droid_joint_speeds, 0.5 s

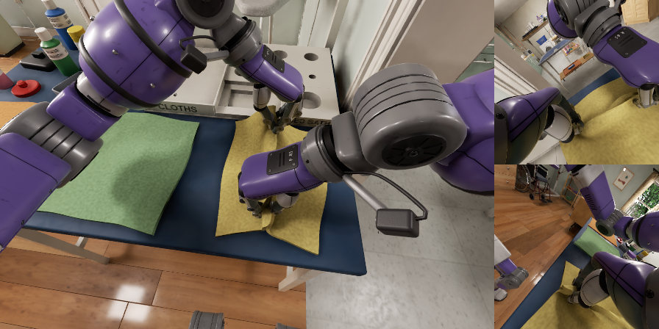R joints 114 44 -84 137 81 -58 1, 336 2 25, 0 0 -100, -2 100 0, 2, tips 16 36 126, 22 53 127, 8 51 127, -12 48 122. L joints 94 26 -46 103 82 -88 -26, 489 0 59, 0 0 -100, -1 100 0, 0, tips 15 -47 121, 21 -52 125, 3 -56 124, -12 -49 122. Torso joints 264. Base. Head 8 56. Camera 198 10 353, 55 8 -83, 14 -99 0

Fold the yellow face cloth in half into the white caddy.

[0.06, 0.01, 0.06, 0.02, 0.08, -0.04, 0.03, 1.00, 0.000, 0.000, 0.000, 0.000, 0.000, 0.000, 0.000, 0.000, 0.000, 0.000, 0.000, 0.000, 0.00, 0.00, 0.00, 0.00, 0.00, 0.00, 0.00, 1.00, 0.000, 0.000, 0.000, 0.000, 0.000, 0.000, 0.000, 0.000, 0.000, 0.000, 0.000, 0.000, 0.000, 0.000, 0.000, 0.000, 0.00, 0.00]
